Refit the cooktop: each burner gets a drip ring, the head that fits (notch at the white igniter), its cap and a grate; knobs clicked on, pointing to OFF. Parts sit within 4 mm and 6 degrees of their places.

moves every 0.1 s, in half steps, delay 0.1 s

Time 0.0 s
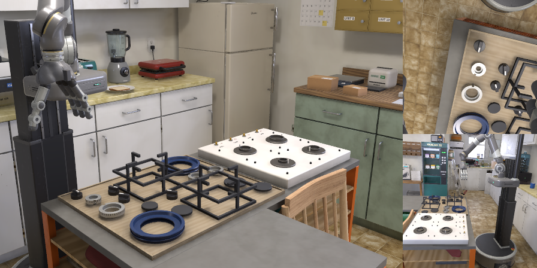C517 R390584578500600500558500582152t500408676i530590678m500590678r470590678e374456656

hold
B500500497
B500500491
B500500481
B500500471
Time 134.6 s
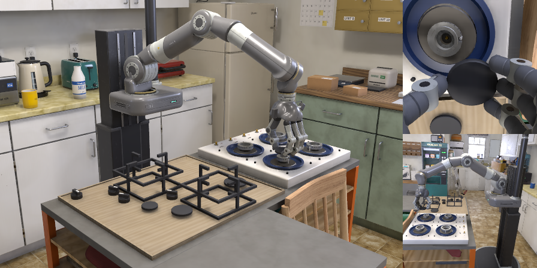C517 R579624635500600500561500420059t500461676i530531678m500543678r470531677e506521692

R563488582500502500500
R562490581500502500500
R562490581500502500500
R563490582500502500500
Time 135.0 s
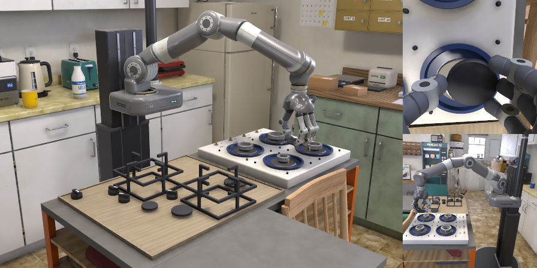C517 R592622651500600500559500420059t500461676i530531678m500543678r470531677e512523701

R563492582
R562496581501502498500
R562500581
R559504577500502500500
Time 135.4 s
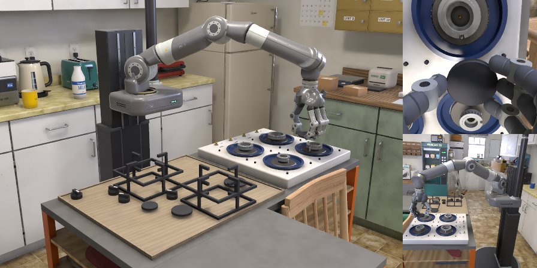C517 R607621671500600500558500419059t500461676i530531678m500543678r470531677e518530709

R553510568500502500500
R539518548
R521520527
R507514511
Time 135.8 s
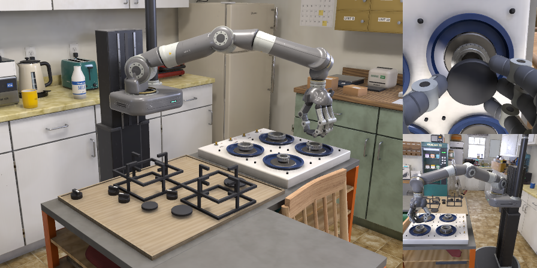C517 R615626680500600500557500418059t500461676i530531678m500543678r470531677e523539713

hold
R500498500
hold
R500502500
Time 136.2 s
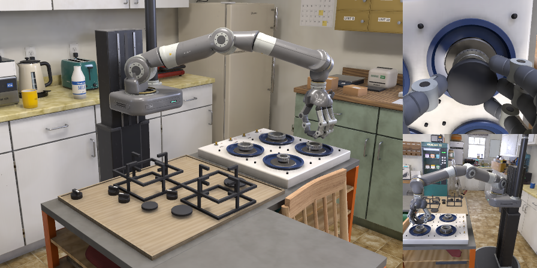C517 R615626680500600500557500418059t500461676i530531678m500543678r470531677e523540713

R500514500
R500526500498500499500
R500530500
R499526502498500499500
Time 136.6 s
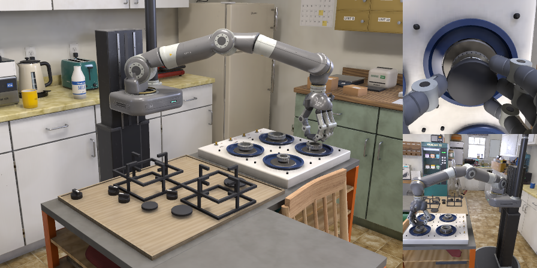C517 R615631681501600499557499418059t500461676i530531678m500543678r470531677e523541713

R498518499
R500508500
R500504500
R500504500
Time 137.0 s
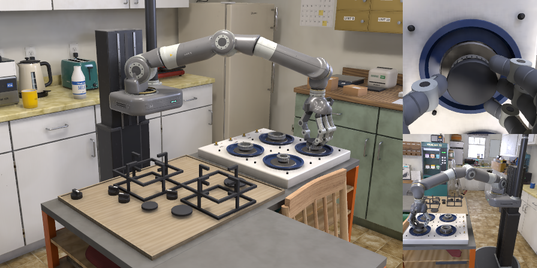C517 R615634681501600499557498418059t500461676i530531678m500543678r470531677e524542713

R498506499
R498506499
R500504500
hold
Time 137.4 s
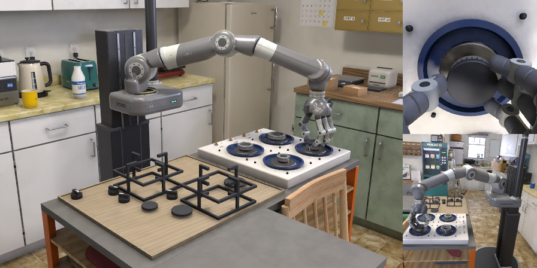C517 R615635681501600499557498418059t500461676i530531678m500543678r470531677e524542713

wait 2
R498500499t500508498i500497499m500492499r500498499
Rt500501500i500499500m500499500r500499500
R500502500t500499500i500502500m500501500r500502500
Rt500498500i500503500m500503500r500503500
Rt500497500i500504500m500504500r500504500
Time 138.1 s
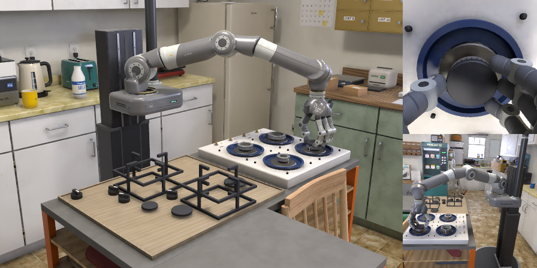C517 R615635681501600499557498418064t500458676i530533678m500546679r470533677e524543713

Rt500492500i500512500m500508500r500513500
Rt500489500i500514500m500508500r500514501
Rt500493500m500503499
Ri500506500m500498499r500506500
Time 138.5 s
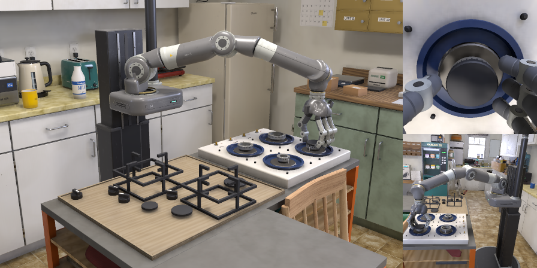C517 R615636681501600499557498418079t500450676i530546678m500553678r470546678e524543713

R500496500m500496500
R498480499m500497500
R495462497
R477450480
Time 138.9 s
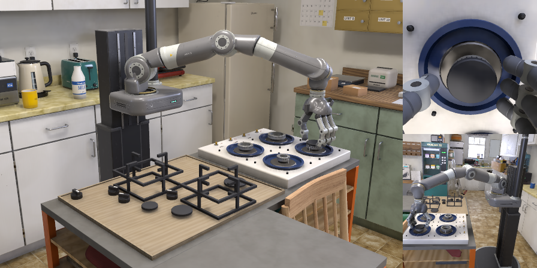C517 R614630680501600499557498418076t500450676i530548678m500549678r470548678e523540713

R455448457e474438496
R437456437
R428468429
R424480427
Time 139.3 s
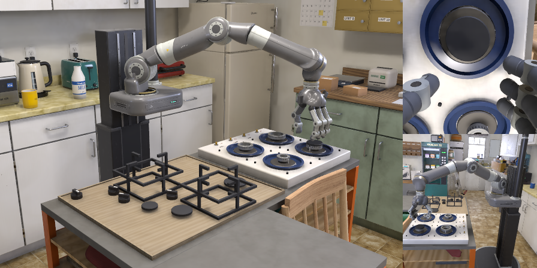C517 R602622668501600499557498418076t500450676i530548678m500549678r470548678e516525711

R423486426
R422490424
R422492424
R422494424
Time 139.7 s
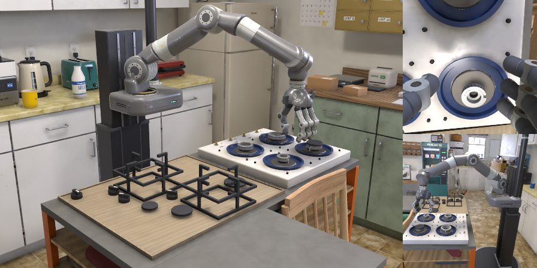C517 R585620652501600499558498418076t500450676i530548678m500549678r470549678e507515704

R424494425
R423494426
R421496425
R422494424
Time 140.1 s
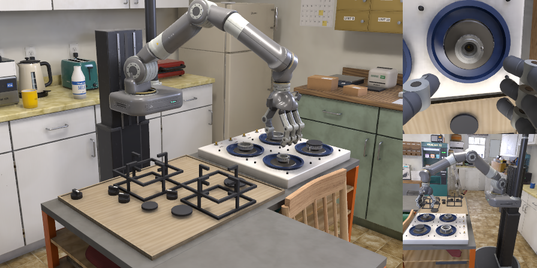C517 R568619635501600499558498418076t500450676i530548678m500549678r470549678e500510697

R422496424502502501500
R423496426
R423496426
R422494424
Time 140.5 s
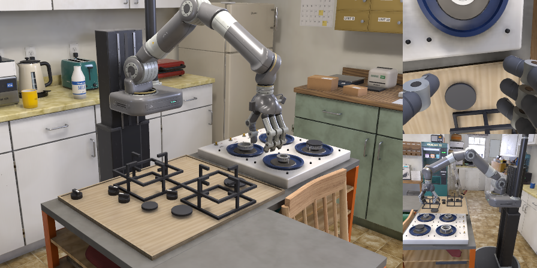C517 R550618619501600500557499418076t500450676i530548678m500549678r470549678e492508689

R422496424
R422496424
R423496426
R422496424
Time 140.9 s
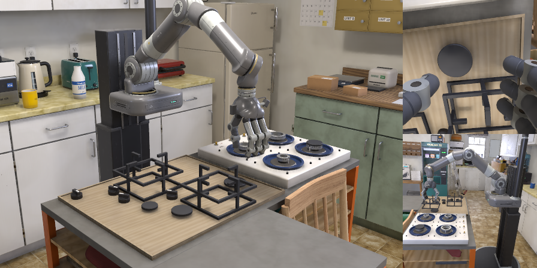C517 R533617602501600500557499418076t500450676i530548678m500549678r470549678e485508680

R422496424e478514462
R422498424
R423498426499500502500
R423502426
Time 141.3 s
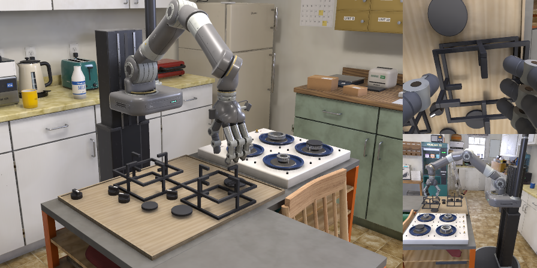C517 R514616583500600500557499418076t500450676i530548678m500549678r470549678e480512671

R424506425
R424514425500500500500
R423520426
R426532428
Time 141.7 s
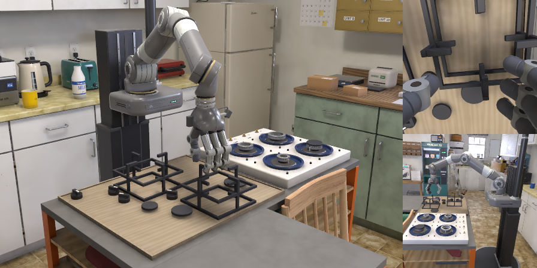C517 R499619569500600500557500418076t500450676i530548678m500549678r470549678e472520660

R432546434
R445562447
R460572462
R478564478
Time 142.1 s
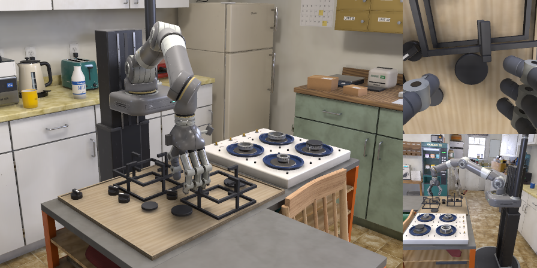C517 R486632557500600501557500418076t500450676i530548678m500549678r470549678e467534650

R493546491
R501522498
hold
R500500500
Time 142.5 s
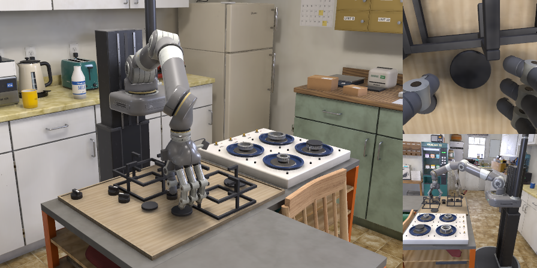C517 R485638556500600500557500418076t500450676i530548678m500549678r470549678e466537648

hold
R500502500
R500512500
R500524500
R500538500
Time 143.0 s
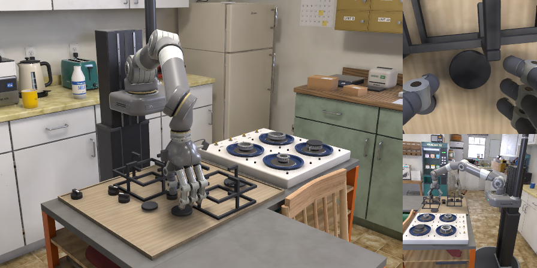C517 R485640556500600500557500418076t500450676i530548678m500549678r470549678e466539648

R498544499
R498538499
R500524500
R500512500
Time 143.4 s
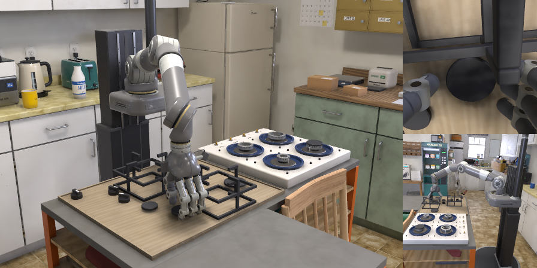C517 R485648556500600500557500418076t500450676i530548678m500549678r470549678e466543646

hold
hold
Rt500508500i500492500m500492500r500492500
Rt500512500i500488500m500488500r500488500
Rt500512500i500488500m500488500r500488500
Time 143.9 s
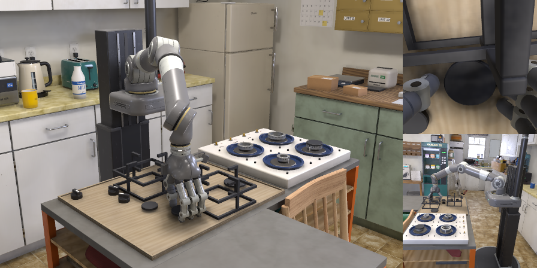C517 R485649556500600500557500418065t500454676i530542678m500543678r470542678e466543646

Rt500512500i500488500m500499500r500488500
Rt500499500i500488500m500502500r500488500
Rt500503499i500501500m500497500r500501500
Rt500509498i500501499m500491499r500501499
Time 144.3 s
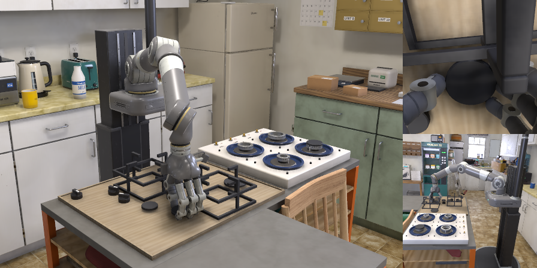C517 R485649556500600500557500418063t500457676i530531678m500543678r470530678e466543646

Rt500516496i500499498m500488498r500499498
Rt500516496i500495498m500488498r500496498
Rt500516497i500494499m500485498r500495500
Ri500494499m500484498r500496500
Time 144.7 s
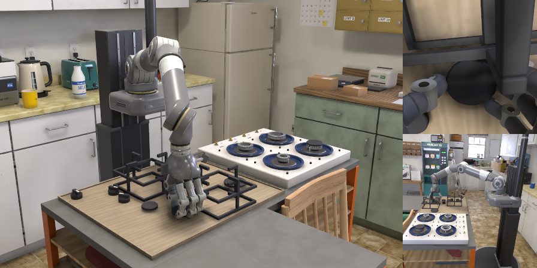C517 R485649556501600499557499418059t500460675i530531677m500543678r470530676e466543646

hold
hold
R499492502
R499478502500500500500
R500452500
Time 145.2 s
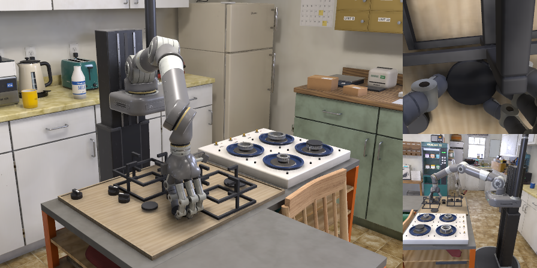C517 R485648556500600500557499418059t500460676i530531677m500543678r470530677e466541647

R501428503
R503408506500498500500
R505398512
R511394521500496500500
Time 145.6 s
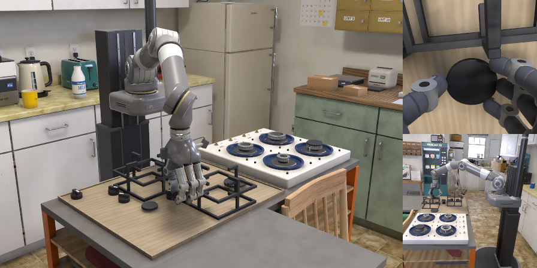C517 R485629557501600499558499418059t500460676i530531677m500543678r470530677e466531651

R516398532500494500500
R525410552502490501500
R533428570502488501500
R542460585502486501500
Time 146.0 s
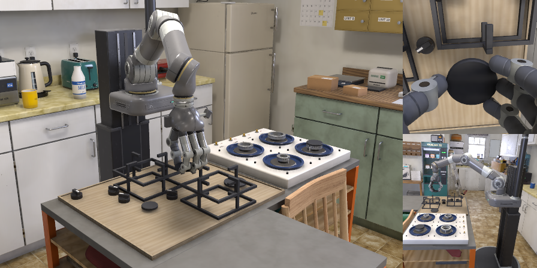C517 R489611566501600499562498422059t500461676i530531677m500543678r470530677e467514662

R545486596502484501500
R548502600502484501500
R548506600502484501500e517454561
R548508600502484501500
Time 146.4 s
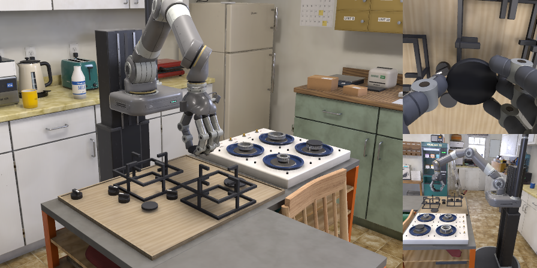C517 R499609587501600499571498430059t500461676i530531677m500543678r470530677e470501676

R547510597502484501500
R545508596502484501500
R547508597502484501500
R548508600502484501500
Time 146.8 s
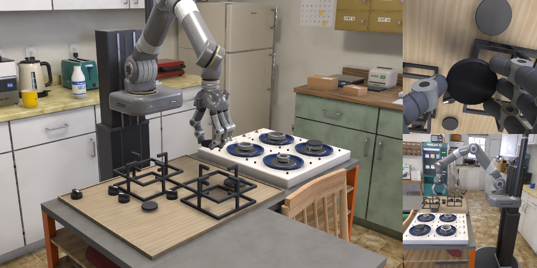C517 R510611608501600499579499439059t500461676i530531677m500543678r470530677e471493688

R546510599502486501500
R547510597503486499500
R547510597503484499500
R547508597500484500500
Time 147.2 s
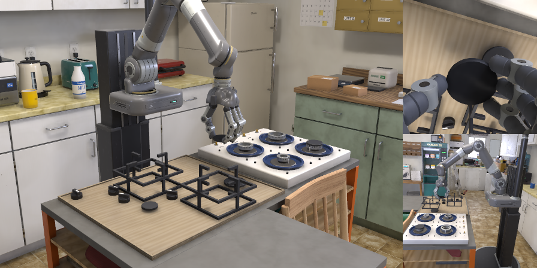C517 R521613630501600500586499449059t500461676i530531677m500543678r470530677e472489698

R546508599500484500500
R546508599502484501500
R547510597502484501500
R547512597500484500500
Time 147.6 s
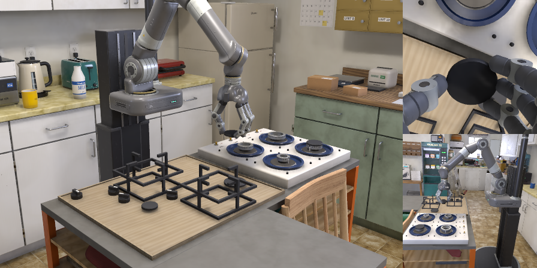C517 R531615652500600500591500460059t500461676i530531677m500543678r470530677e473486706

R545514596500484500500
R541522592502486501500
R538530581503486499500
R526536555501490498500
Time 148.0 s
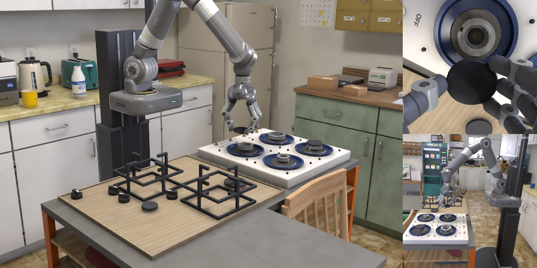C517 R541620672500600500596500470059t500461676i530531677m500543678r470530677e477487711

R512534528
R504520509
hold
hold
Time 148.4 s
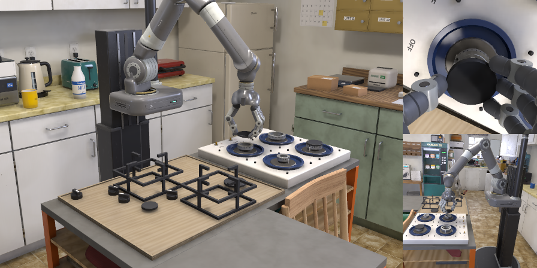C517 R544626678500600500596500473059t500461676i530531677m500543678r470530677e480488712

R500498500500498500500
R500498500
R500500500
R500514500498502499500
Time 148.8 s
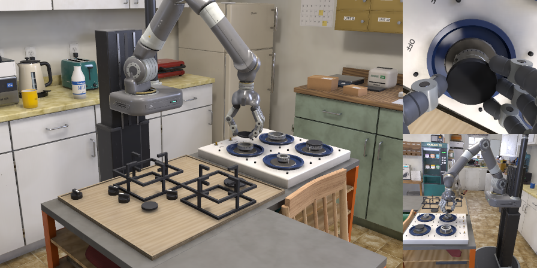C517 R544626678500600500597500474059t500461676i530531677m500543678r470530677e480489712

R500528500497502498500
R500532500
R498526499
R497518501
